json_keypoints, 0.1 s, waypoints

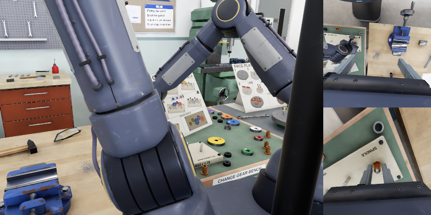R 461 8 46, 1 0 -100, 41 91 0, 25. L 402 194 417, 0 0 -100, 0 100 0, 110. Base. Camera -228 328 449, 86 -43 -29, -45 -90 1
{"right": {"points": [459.8, 8.4, 165.8, 451.4, -11.9, 45.7, 469.6, 28.8, 45.8]}, "left": {"points": [402.4, 194.0, 537.3, 402.1, 258.9, 417.2, 402.1, 128.9, 417.3]}, "base": [0.0, 0.0, 0.000]}

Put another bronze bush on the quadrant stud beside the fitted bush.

{"right": {"points": [458.0, 6.8, 192.1, 447.5, -16.9, 72.3, 468.1, 29.3, 72.0]}, "left": {"points": [402.5, 193.8, 537.2, 402.4, 258.7, 417.2, 402.4, 128.7, 417.2]}, "base": [0.5, 0.1, 0.000]}
